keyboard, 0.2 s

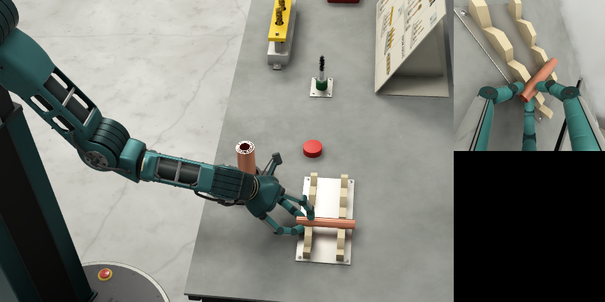R 61 1277 1035, 74 67 -11, 20 -37 -91, 24, tips 0 -20 153, 19 11 153, -16 9 153. Base. Camera 1308, -6 71 70, 100 8 0

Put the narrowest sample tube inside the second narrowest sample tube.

> r3 x16 thumb 0 6 -2 index -7 -3 -4 middle 7 -4 -4
